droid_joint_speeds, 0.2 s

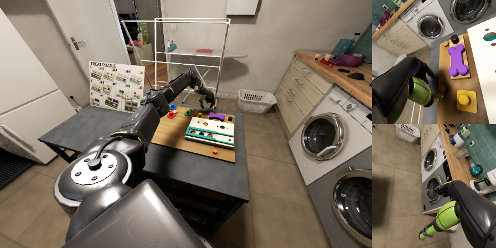R joints 9 129 19 115 -62 64 -145, 386 -305 345, 0 0 -100, 100 0 0, 96, tips 15 -12 123, 21 106 124, 4 106 125, -13 107 122, -28 104 102. L joints 77 43 -59 33 98 -69 -56, 641 431 63, 3 -2 -100, -80 60 -4, 22, tips 15 -21 124, 15 -73 125, 6 -43 74, -10 -40 66, -21 -39 60. Torso joints 352. Base. Head 45 42. Camera 82 59 508, 52 53 -67, 71 -71 0

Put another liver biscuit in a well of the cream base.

[0.00, 0.00, 0.00, 0.00, 0.00, 0.00, 0.00, 0.00, 0.000, 0.000, 0.000, 0.000, 0.000, 0.000, 0.000, 0.000, 0.000, 0.000, 0.000, 0.000, 0.000, 0.000, 0.000, -0.03, -0.08, 0.03, -0.17, 0.01, 0.03, -0.13, 0.78, 0.000, 0.000, 0.000, 0.000, 0.000, 0.000, 0.000, 0.000, 0.000, 0.000, 0.000, 0.000, 0.000, 0.000, 0.000, 0.000, 0.000, 0.000, 0.00, 0.00, 0.00]
